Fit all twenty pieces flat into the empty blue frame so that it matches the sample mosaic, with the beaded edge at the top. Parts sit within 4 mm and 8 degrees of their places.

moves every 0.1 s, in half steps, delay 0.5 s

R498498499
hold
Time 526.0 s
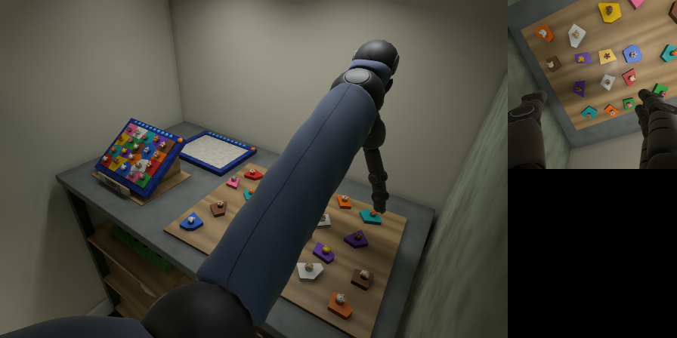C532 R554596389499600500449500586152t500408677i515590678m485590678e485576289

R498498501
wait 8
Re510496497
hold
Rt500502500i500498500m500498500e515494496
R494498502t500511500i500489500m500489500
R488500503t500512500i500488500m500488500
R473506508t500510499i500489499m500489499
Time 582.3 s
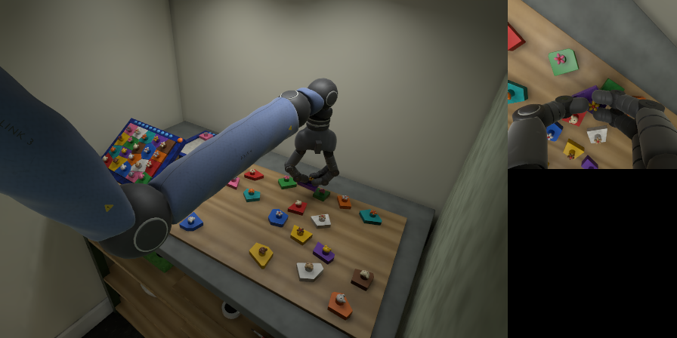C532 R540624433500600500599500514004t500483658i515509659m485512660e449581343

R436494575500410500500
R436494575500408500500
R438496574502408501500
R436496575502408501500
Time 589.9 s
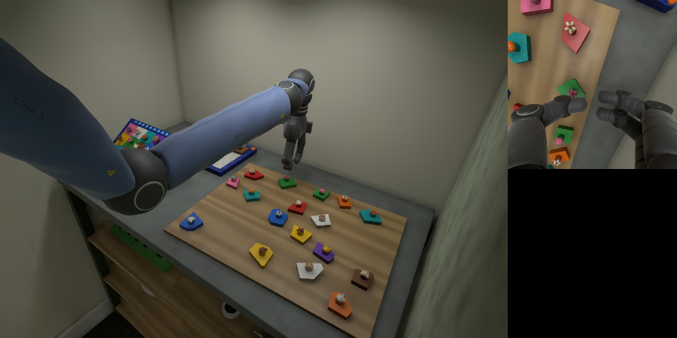C532 R536625451499600501550499587014t500481659i515517660m485517660e448576355

R572494427498584499500
R572496425498584499500
R572496425499584498500
R567498430499580498500
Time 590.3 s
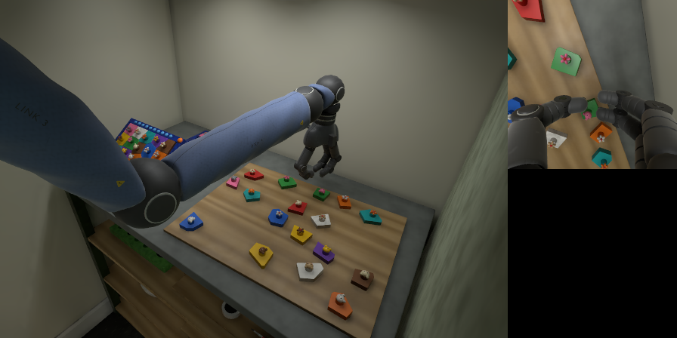C532 R554625433499600501595500532014t500481659i515517660m485517660e456575348

R561502437499570498500
R546508449498556499500
R533510463498542499500
R521510477499526498500
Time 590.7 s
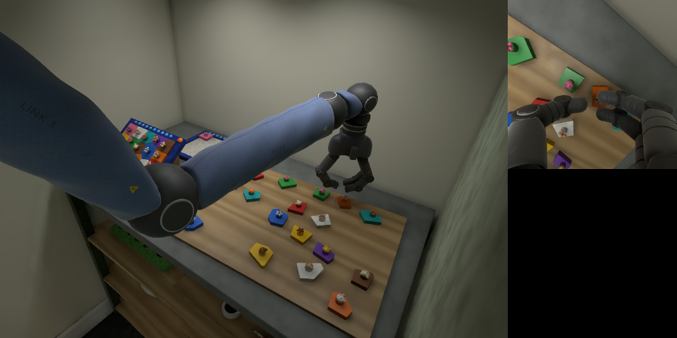C532 R570625417499600501595501470014t500481659i515517660m485517660e465573342

R511506486499514498500
R503500495
hold
R498496499500500500500
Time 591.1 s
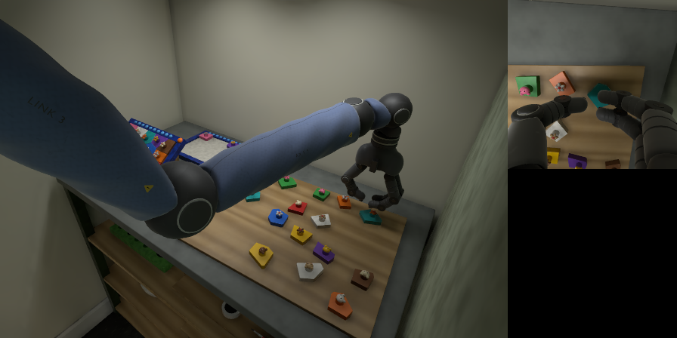C532 R581628406499600500573501432014t500481659i515517660m485517660e472569340

hold
hold
hold
hold
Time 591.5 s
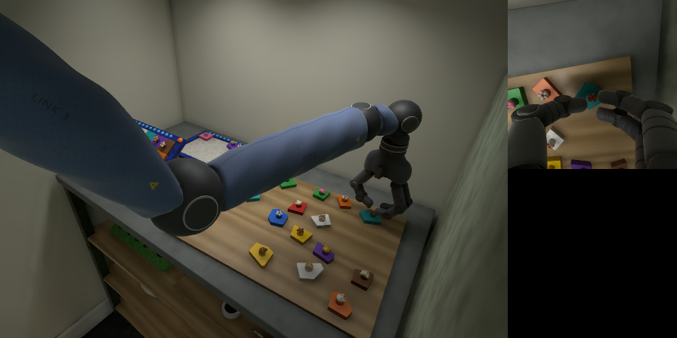C532 R583629404500600500568500427014t500481659i515517660m485517660e472569341

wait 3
R496500501t500497500i500503501m500503500
R497506503
R496516501m500503500
R498520499
R498518499i500501500
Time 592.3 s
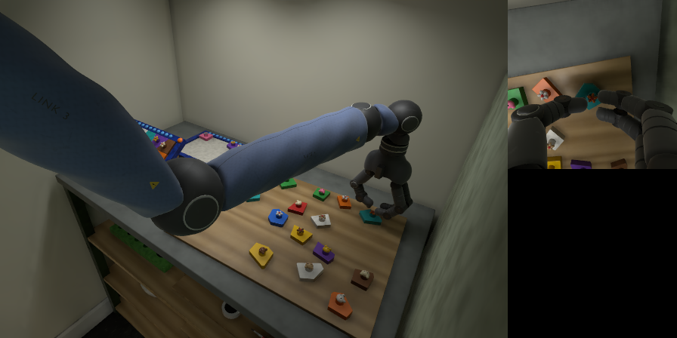C532 R583629404500600500568500427014t500481659i515517660m485517660e472569341

R498512499
R498506499
hold
hold
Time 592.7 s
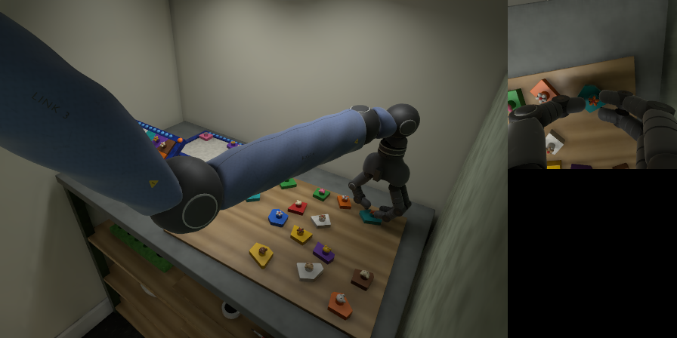C532 R583633405500600500568500427019t500478659i515520660m485520660e472569342

hold
hold
Rt500505500i500495500m500495500
hold
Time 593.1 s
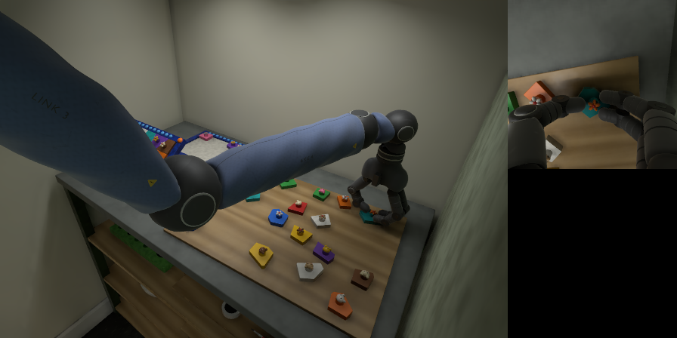C532 R583635405500600500568500427020t500478659i515520660m485520660e471569343

Rt500505500i500495500m500495500
Rt500503500i500495500m500495500
Rt500503500i500495500m500495500
Rt500498500i500495500m500495500
Ri500495500m500501500
Ri500495500m500501500
Rt500503499i500499499m500499499
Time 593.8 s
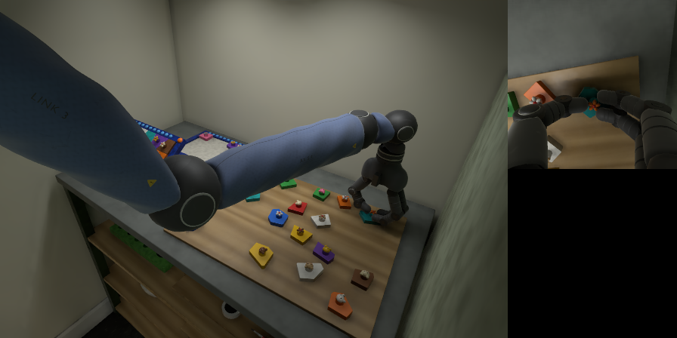C532 R583635405500600500568500427009t500483659i515515660m485515660e471569343

Rt500505499i500499499m500497499
hold
R498494499
Rt500502499
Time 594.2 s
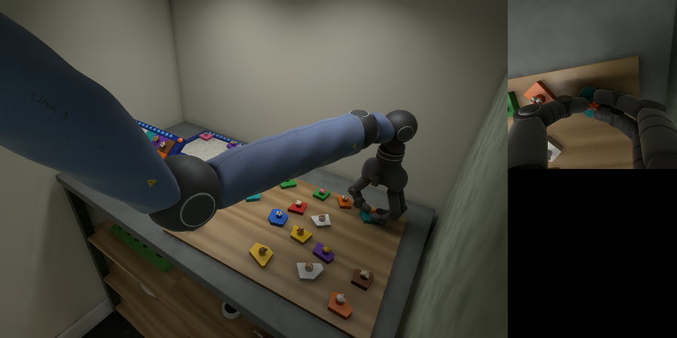C532 R583635405500600500568500427007t500481658i515509660m485513660e471569343

hold
hold
R497488497
R498480499
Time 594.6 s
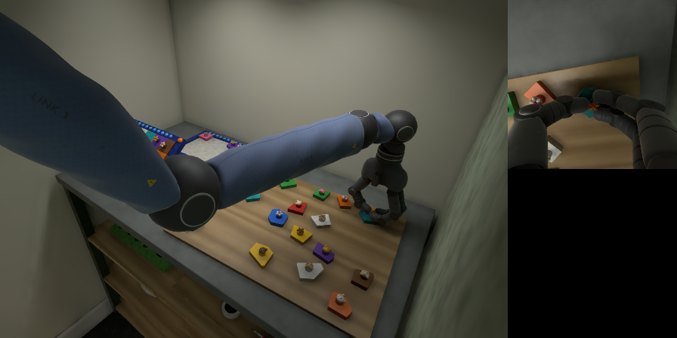C532 R583635405500600500568500427004t500484658i515510660m485512660e471569343

R498474499
R498470499
R494466502500496500500
R492464507500490500500
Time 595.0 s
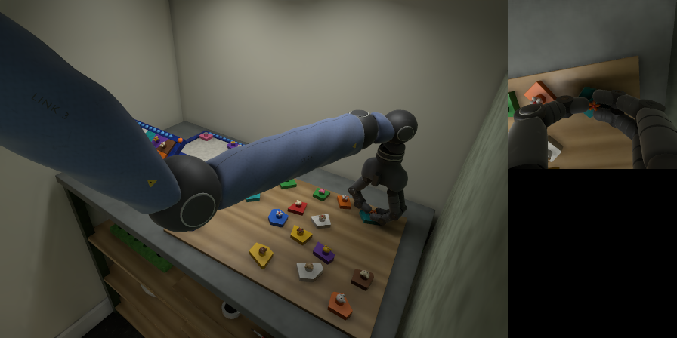C532 R583635405500600500568500427004t500484658i515510660m485512660e471569342

R479468514500480500500
R468474526500470500500
R450484542500452500500
R437490556500438500500
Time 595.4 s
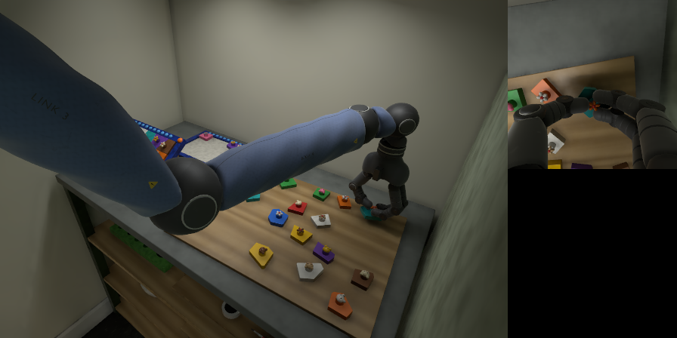C532 R582628406500600500570500428004t500484658i515510660m485512660e472569341

R423496566500426500500t500503499i500498499m500497499
R417496572500418500500
R414498575501414502500
R416496576501414502500m500497499
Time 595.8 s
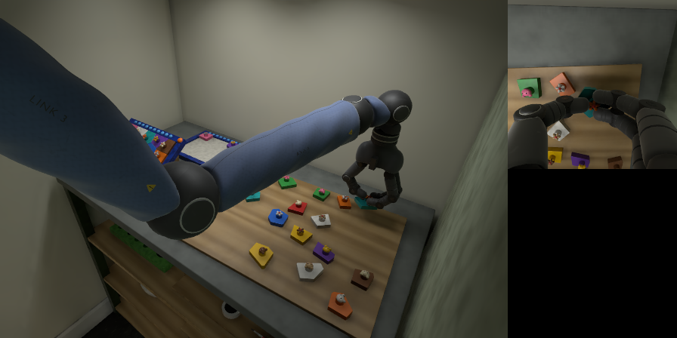C532 R576624411500600500584500446004t500484658i515510660m485512660e469571340

R414496577501416502500
R414496575500416500500
R415496575502416499500
R414496577502416501500
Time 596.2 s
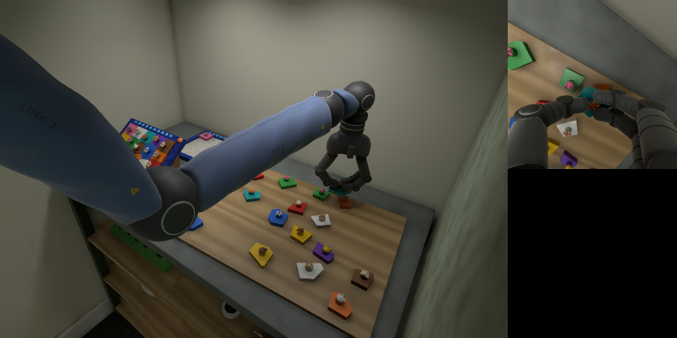C532 R559624427501600499600499502004t500484659i515510660m485512660e460575344

R414496577501414502500
R415496575501414502500
R415496575501416502500
R414494577501416502500
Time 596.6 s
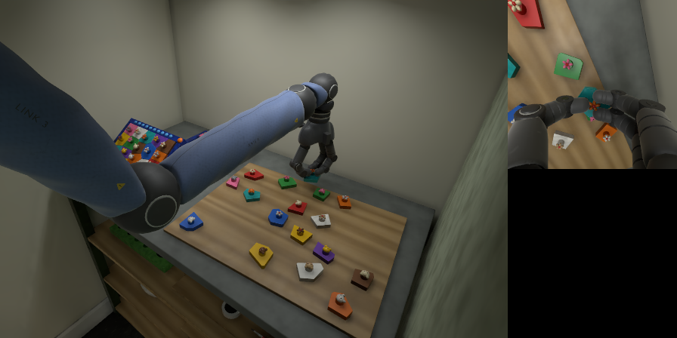C532 R541624444501600499579500562004t500484659i515510660m485512660e451577351

R414496575500416500500
R415496575500416500500
R415496575501414502500
R414496575501414502500
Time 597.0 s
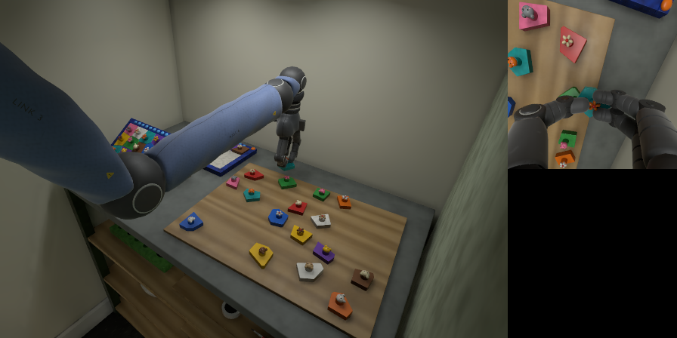C532 R523624461500600500526500597004t500484659i515510660m485512660e443576359

R415496575501416502500
R414494575501416502500
R415494575502416501500
R417496574502418501500
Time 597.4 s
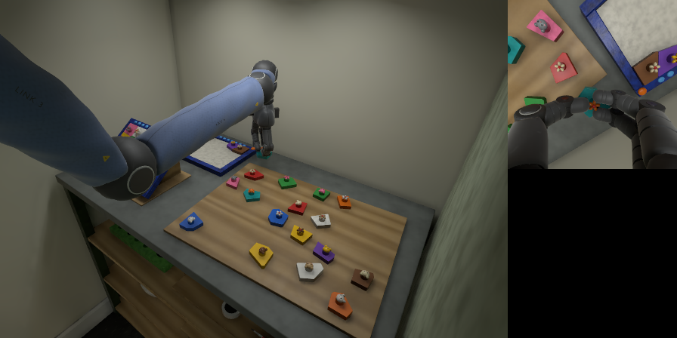C532 R503624480500600499455501589004t500484659i515510660m485512660e437572369

R425498565501426502500e515448558
R435500556501436502500
R452500541501452502500
R464502527501466502500
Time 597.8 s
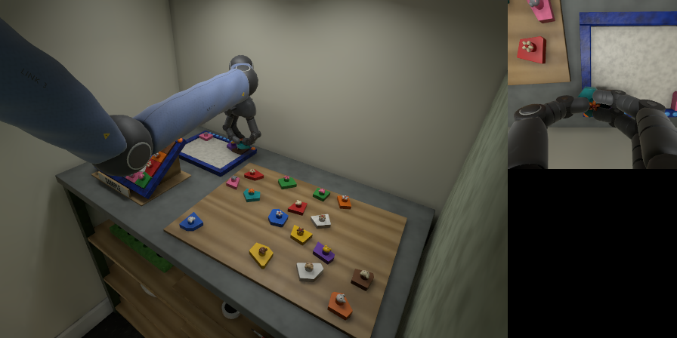C532 R485624496501600500411501545004t500484659i515510660m485512660e434566380

R479500514502480501500
R489502505501490502500
R494508502
R498512501
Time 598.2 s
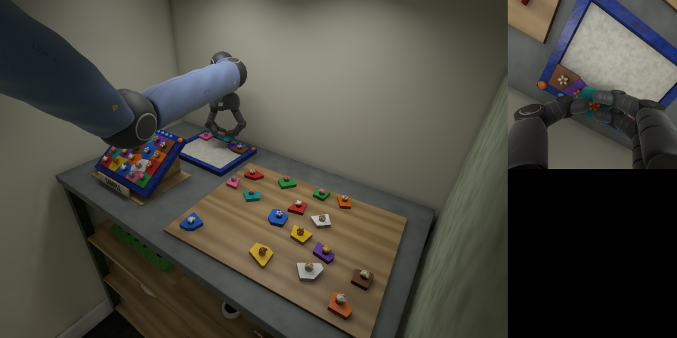C532 R472625508501600499400501502004t500484659i515510660m485512660e436557390

R499512498502502499500
R499506498
R497502497
R497498497
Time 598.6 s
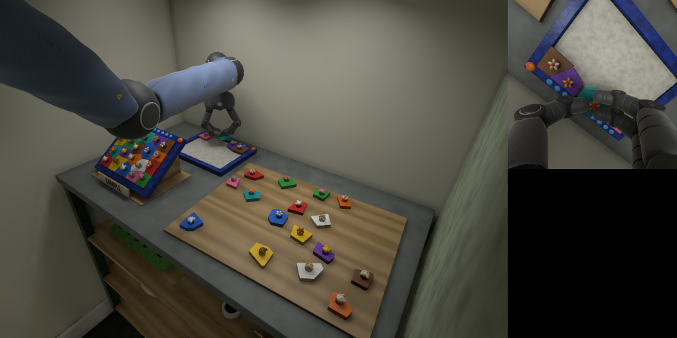C532 R470628510500600499400500495004t500484659i515510660m485512660e437554392

hold
hold
hold
R499498496500494500500
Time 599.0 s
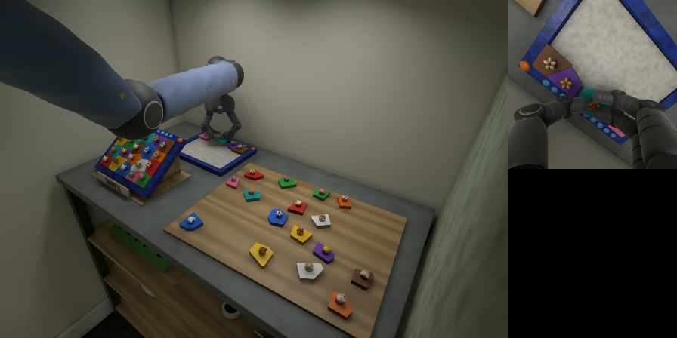C532 R470630510500600500400500496004t500484659i515510660m485512660e438555391

R501502496500490500500
R499504498
R498504499
R498504499
R497504497
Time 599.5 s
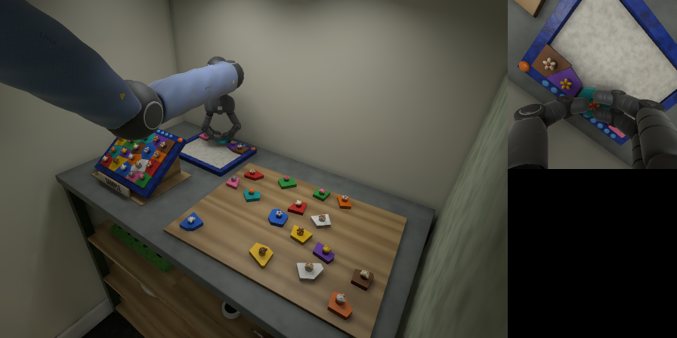C532 R471630510500600500400500493004t500484659i515510660m485512660e438555391

R497504497
R497504497
R499502498t500503498i500499500m500496498
R499500498
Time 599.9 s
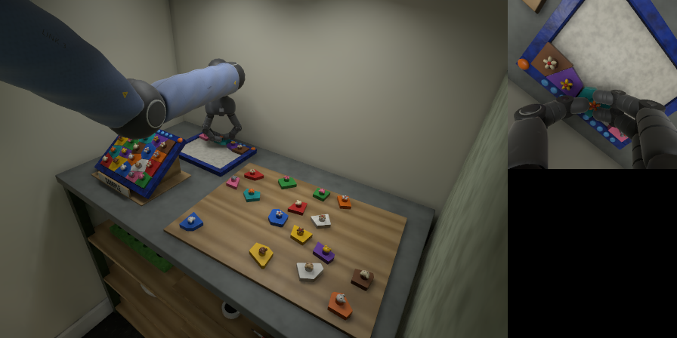C532 R471632510500600500400500491004t500484659i515510660m485512660e440554391

R499498498
R498498499
hold
hold
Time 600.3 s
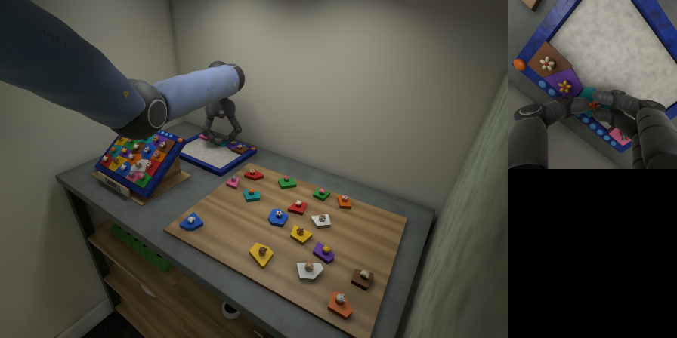C532 R471634509500600500400500491004t500484659i515510660m485512660e440554391

hold
hold
hold
Rt500502499i500499500m500498499
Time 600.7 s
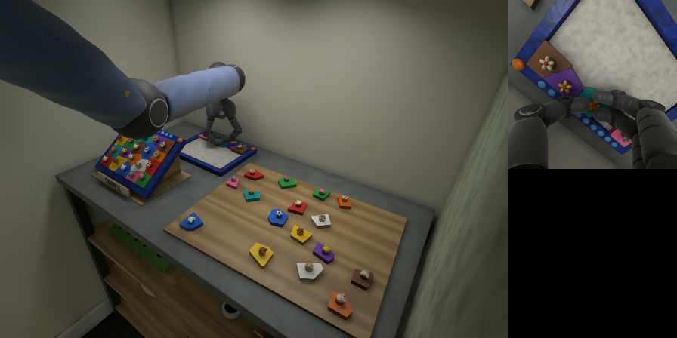C532 R471634510500600500400500491004t500484658i515510660m485511660e441554391

R497494497t500499500i500499500m500499500
Rt500498500i500502500m500502500
Rt500497500i500503500m500503500
Rt500496500i500505500m500504500
Rm500504500
Rt500500499i500505500
Rt500501500
hold
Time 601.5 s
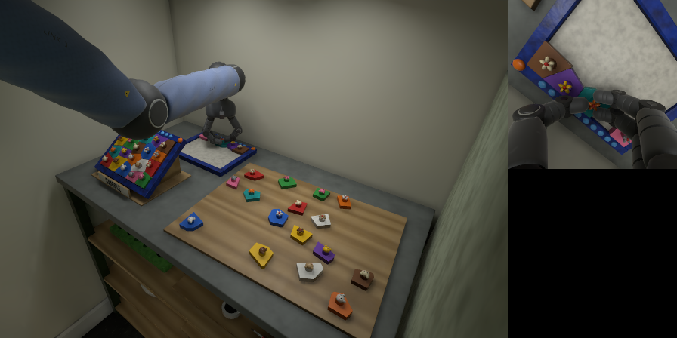C532 R471634510500600500400500491007t500482659i515511660m485513660e441554391

hold
R498490499
R498482499
R501472496
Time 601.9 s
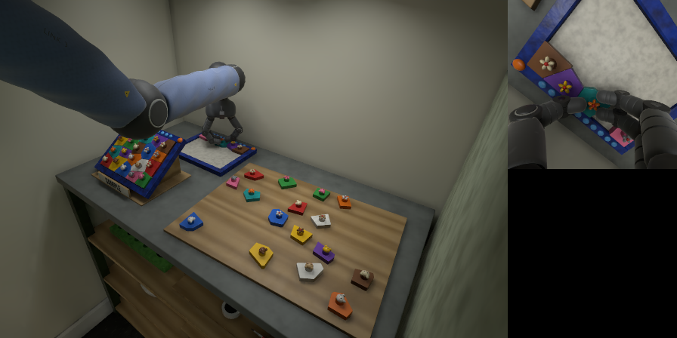C532 R471634510500600500400500491014t500480658i515517660m485517660e441554391

R504466493502502499500
R510464485500508500500
R521470473500514500500
R540480459500520500500
R560490441498528501500
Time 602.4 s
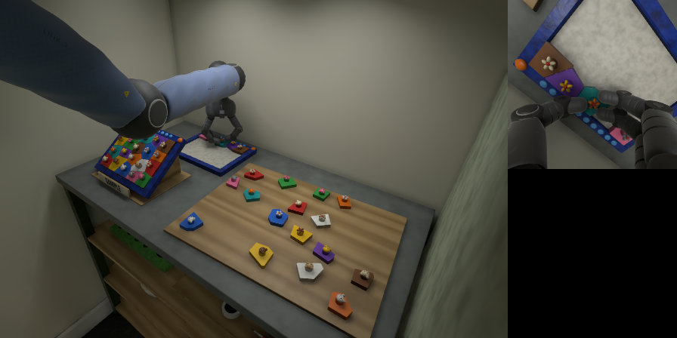C532 R472631509500600500400500491014t500481659i515518661m485517660e440554391

R575494428498536501500
R586498417500542500500
R591496413499544498500
R593496412498546499500
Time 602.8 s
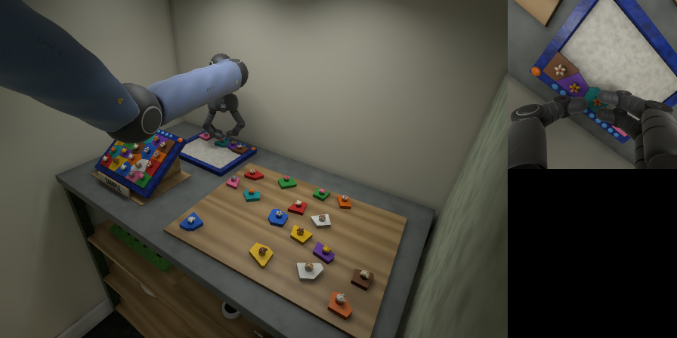C532 R476626505500600501400500499014t500481659i515518660m485517660e437558388

R593496412498546499500
R594496414499544498500
R593496412498544499500
R593494412498546499500
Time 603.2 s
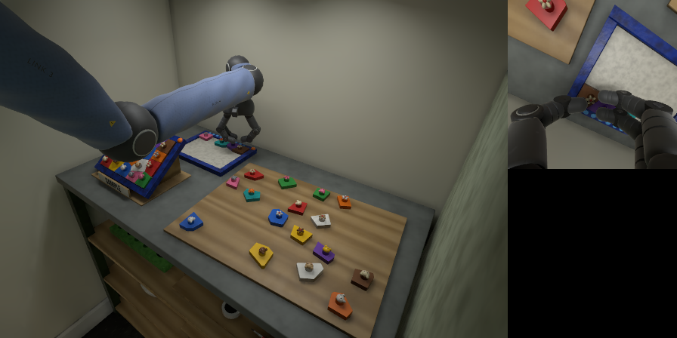C532 R493625490499600502404499526014t500481659i515518660m485517660e437566379

R593496412499546498500
R591496413499544498500
R593496412499544498500
R593496412499544498500
